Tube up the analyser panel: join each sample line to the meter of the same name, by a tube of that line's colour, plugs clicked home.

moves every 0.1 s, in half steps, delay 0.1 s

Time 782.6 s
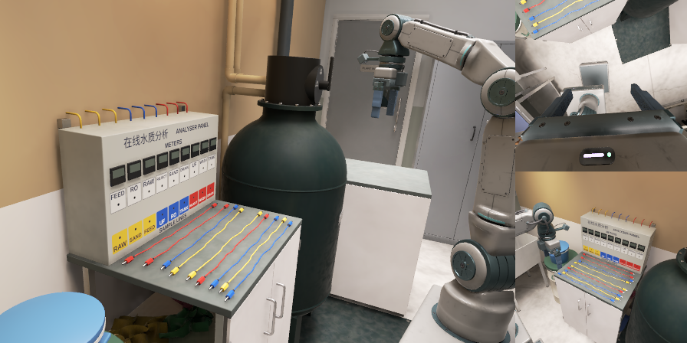C516 R588524510500600500562500578110e630500440

hold
B505500495
B517500483
B533499467
B547498452
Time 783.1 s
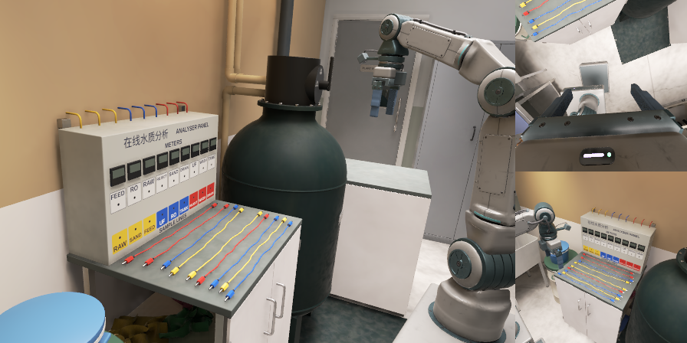C516 R588523513499600501564500577110e629500441

R497502506 B555497443
B558497442
B554497447
B545498457
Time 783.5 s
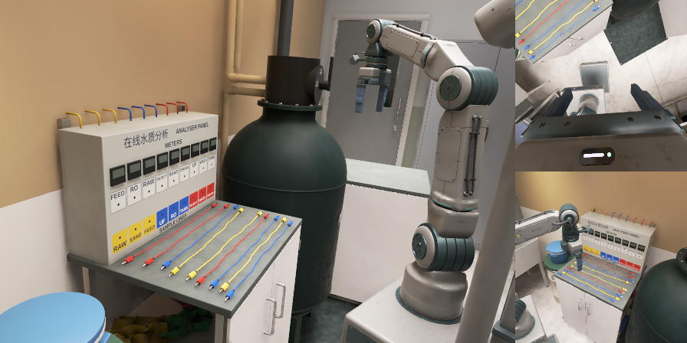C516 R586524541500600500577500564110e613500463

B530499471
B515499488
B510500507
B519500527
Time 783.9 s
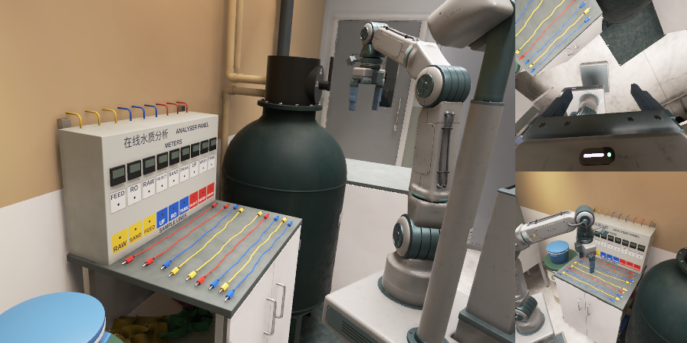C516 R586524549499600500580500560110e608500471

R496502502 B535501546
B548502559
B554503566
R499498499 B553503565
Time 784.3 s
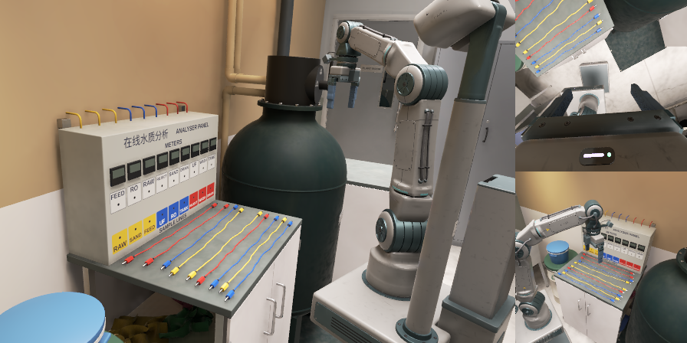C516 R560524557499600500570500571110e594500482

B546502557
B534502542
B519501523
hold
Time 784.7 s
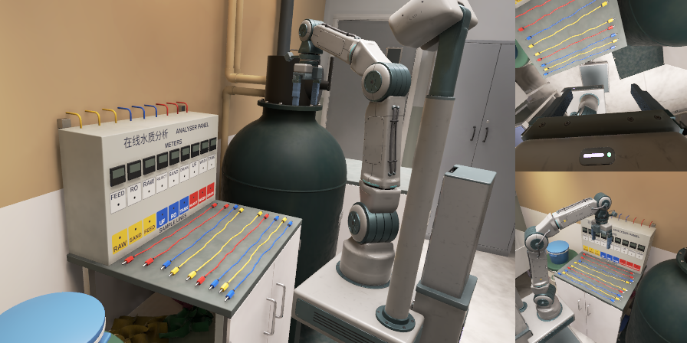C516 R536524559500600500560500580110e580500490

R507498498
R504500501
hold
hold
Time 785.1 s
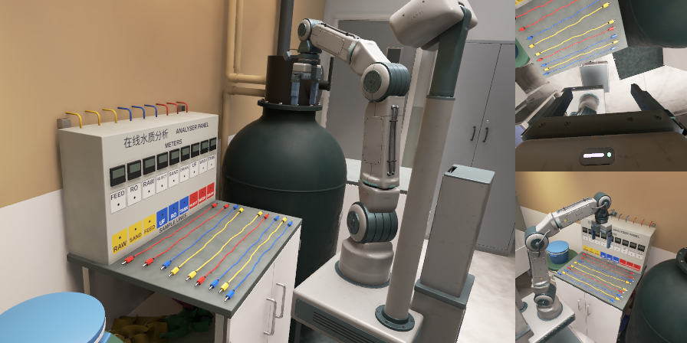C516 R537524559500600500561500580110e580500490

hold
hold
R500506500
R500518500e500518500
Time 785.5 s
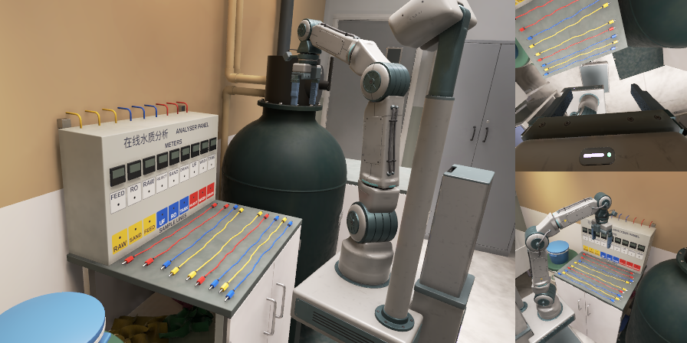C516 R537524560500600500561500580110e580500490

R500536500e500536500
R500550500e500546500
R500552500e500544497
R500546500e500544497
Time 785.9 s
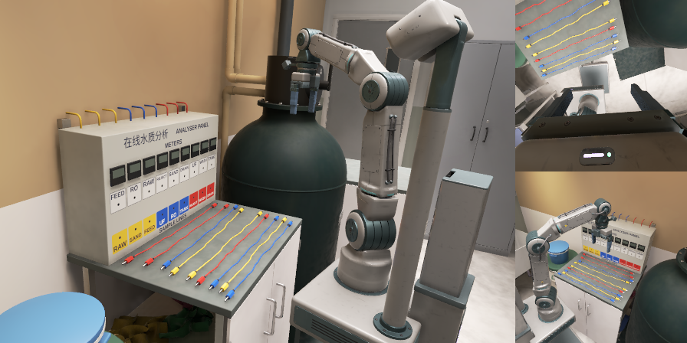C516 R537534560500600500561500580110e581508490

R500542500e500544500
R500536500e500544503
R500520500e500534506
hold
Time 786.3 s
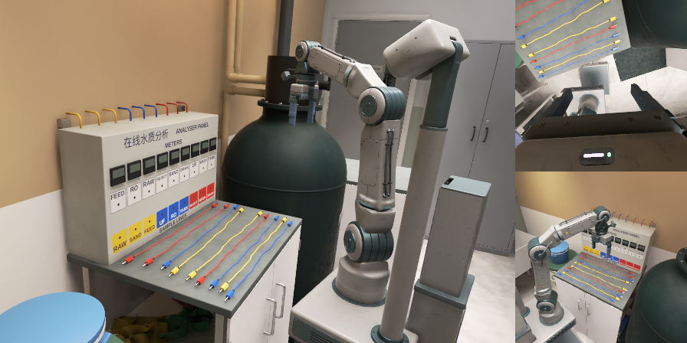C516 R537541559500600500561500580110e580517490

hold
hold
hold
R479508497503498506460
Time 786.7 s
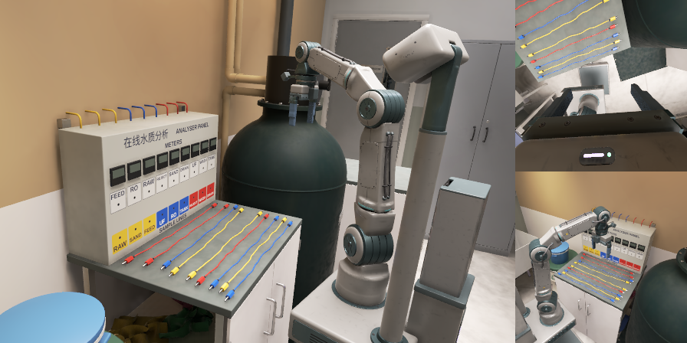C516 R537541560500600500561500580110e580517490

R454516494509494511460
R426524489514492518460
R409530487517490523460
R396534486517488526467
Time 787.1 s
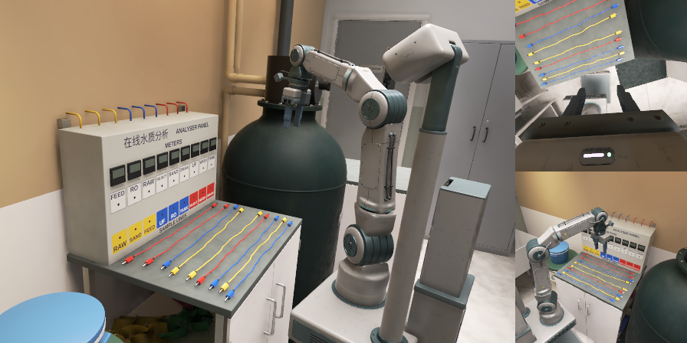C516 R523545558488599508556500583030e581517486

R392534485518488528500
R390534486518488528500
R392534485517486529500
R390536486517486529500
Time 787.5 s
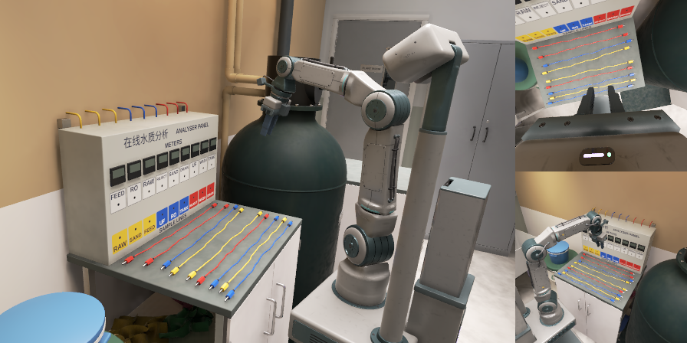C516 R504551555471594517550500587025e581517484

R390536486515488530500
R393534486515488530500
R400532487514488529500
R420526489511490524500
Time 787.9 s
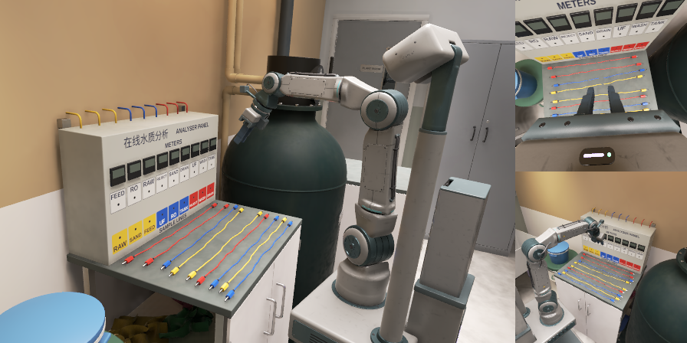C516 R479559551448582523540500591025e580517484

R444518493506494517500
R469510496505496510500
R486504498
hold
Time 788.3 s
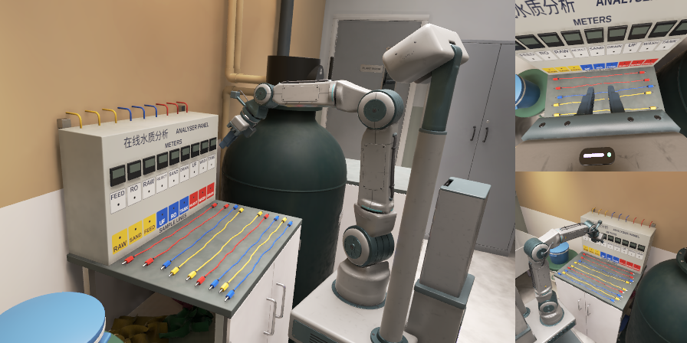C516 R471562550441577524537500593025e579517486

R499500501
hold
hold
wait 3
R494512486500492500505
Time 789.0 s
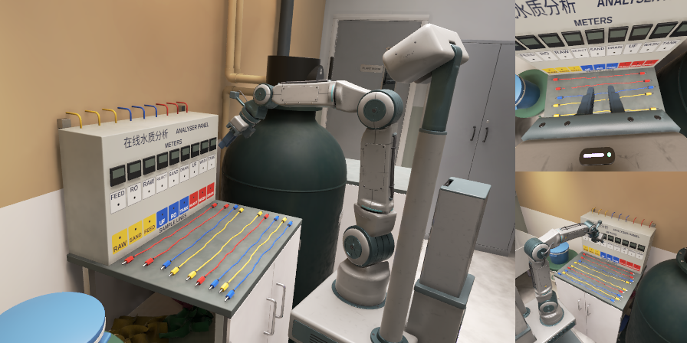C516 R471562550441577524537500593025e579517486

R486524468500484500500
R475540450499476501500
R470552438499468501500
R469560431500464500500
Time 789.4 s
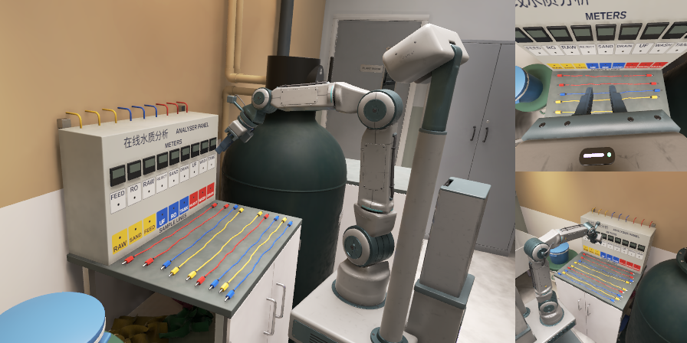C516 R467568542438577516525500597030e578517486

R467560429500464500500
R467560426500462500500
R467562426500462500500
R467562426500462500500
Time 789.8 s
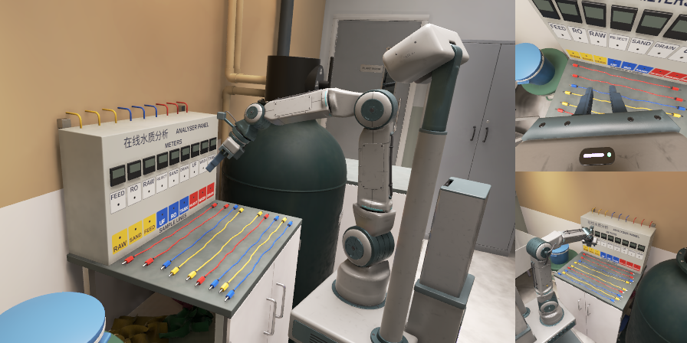C516 R460581527436577499498500600030e575517490

R469562428500462500500
R466562428500462500500e468510547
R463562431500464500500
R458566437500464500500
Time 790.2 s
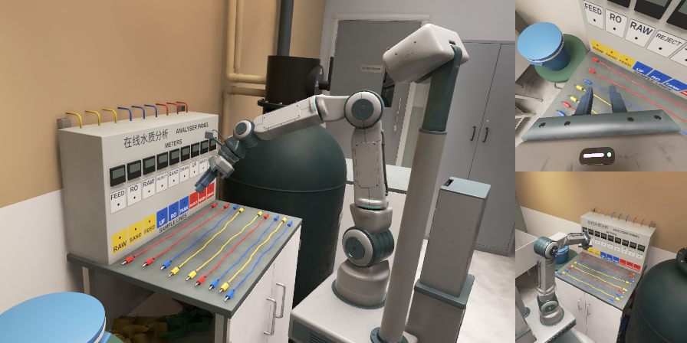C516 R453594512438577482471499596030e568520499

R451570438501464501500
R442572447503468503500
R437572459503470503500
R431572472504474504500
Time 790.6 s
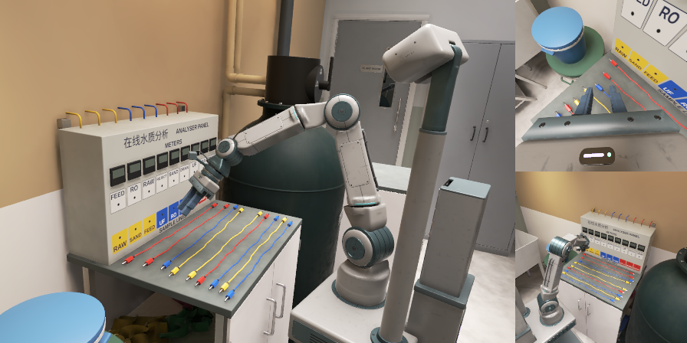C516 R442609500444576469449498586030e553527512

R426572483504480504500
R423568495506484505500
R421566503506488505500
R421564509506490505500
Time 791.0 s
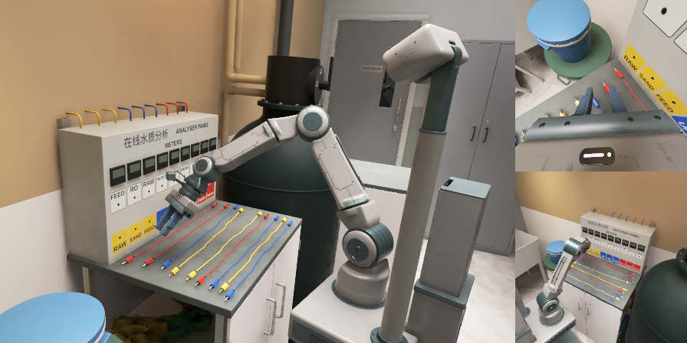C516 R427624497447576464437493577030e535540521

R425560510506492505500
R441546511504494504500
R458530510503496503500
R476514505503498503500
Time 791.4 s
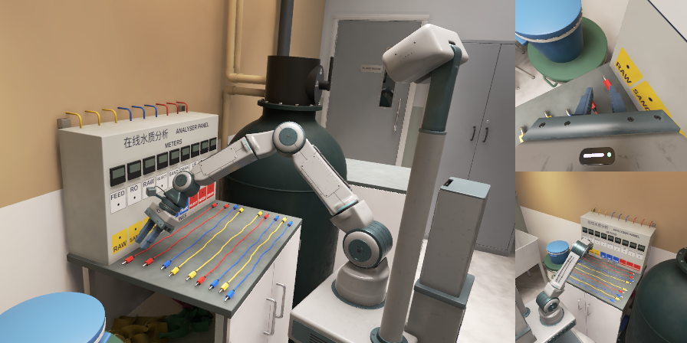C516 R413635498447576463433489573030e523551523

R490508502
R499502501
R499500501
hold
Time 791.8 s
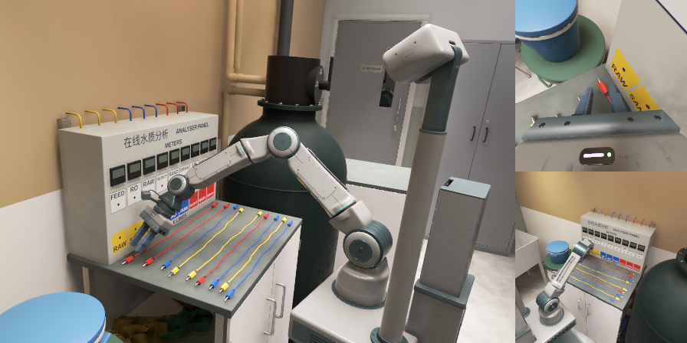C516 R411637499446576463433487573030e522553523

hold
hold
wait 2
R493516502497500497500
R486532501494502495500
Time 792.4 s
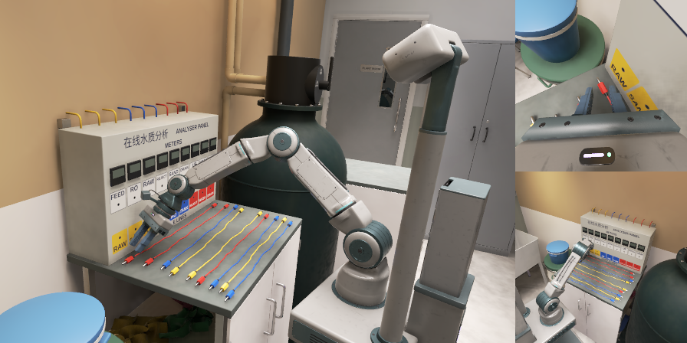C516 R410638499447576463433488573030e521554524

R483538498493502493500
R487530493
R491524492497500500500
R494520492
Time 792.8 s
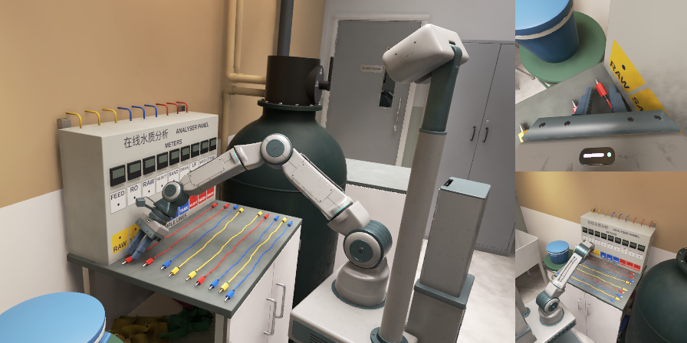C516 R407645498448576461433493574030e517559524

R497512494
hold
hold
R500500500500500500470
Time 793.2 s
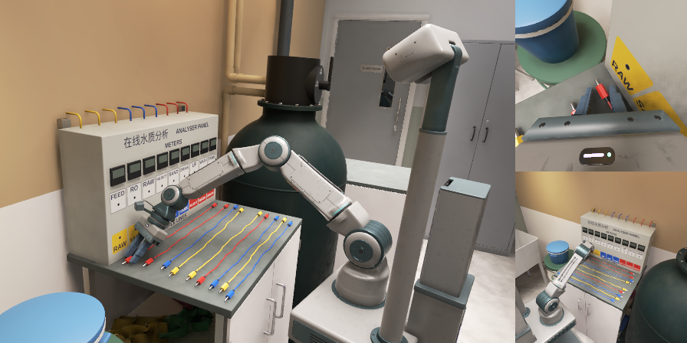C516 R407646497448576461433493574030e516560525

hold
hold
hold
hold
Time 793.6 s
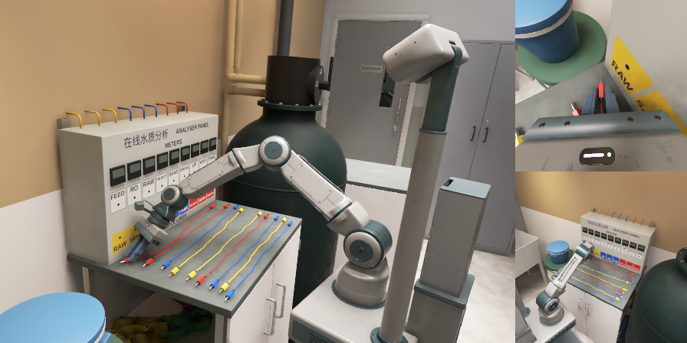C516 R407646497448576461433493574014e516560525

hold
R507480498
R517458496501502499500
R534434499500510497500
R550424502500518494500
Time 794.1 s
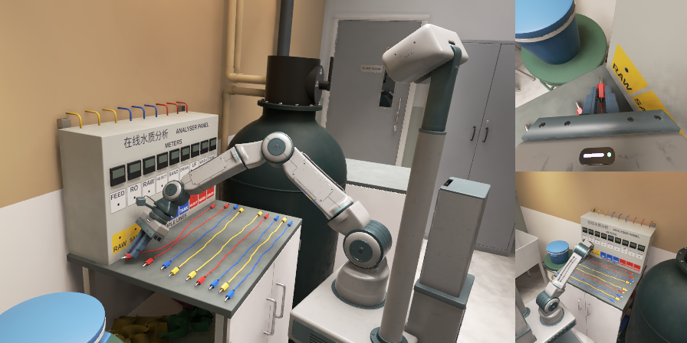C516 R410639497448576462435493576014e520554523

R561416510501526493500
R567416515501530493500
R567420521500532492500
R566422525498534493500
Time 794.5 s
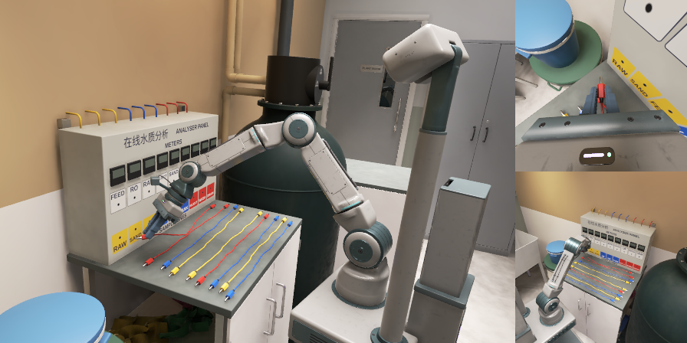C516 R423621500445579473452496588014e536536513

R561426531497536494500
R556432540498538496500
R547442549497538497500
R542450552499538499500
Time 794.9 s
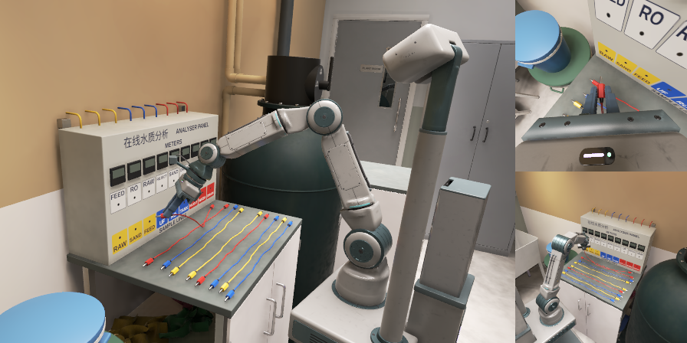C516 R435607508442580487477499597014e550525503

R537460558497538500500
R530466562499538501500
R521474568499538504500
R517478573500538506500
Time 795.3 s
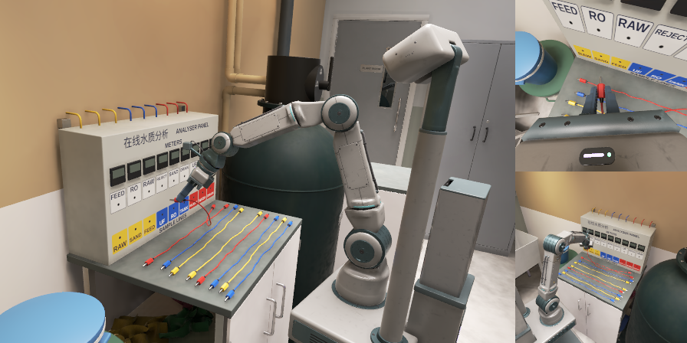C516 R441600521439579502504500600014e557522498

R510486577500536506500
R499492581502536504500
R475504580502532504500
R452514573502524504500
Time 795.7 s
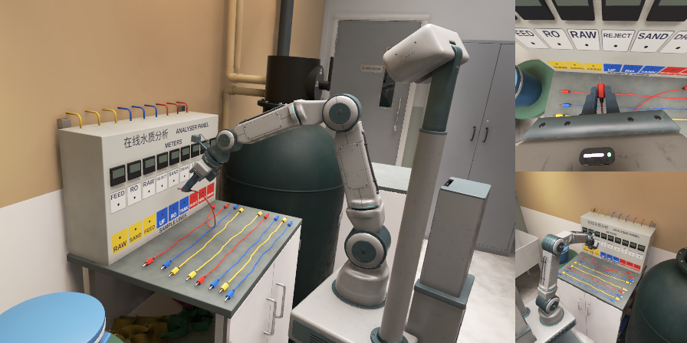C516 R441598537439577518529501596014e555523498

R447518552503512503500
R457514529501504501500
R474508511
R487504505
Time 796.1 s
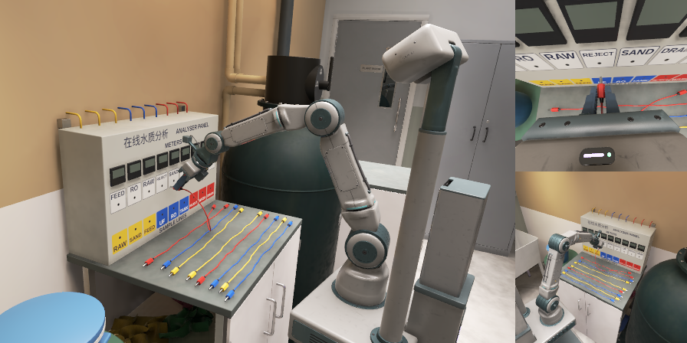C516 R432601544439576522534500594014e545527501

R496502502
hold
R500500500
hold
hold
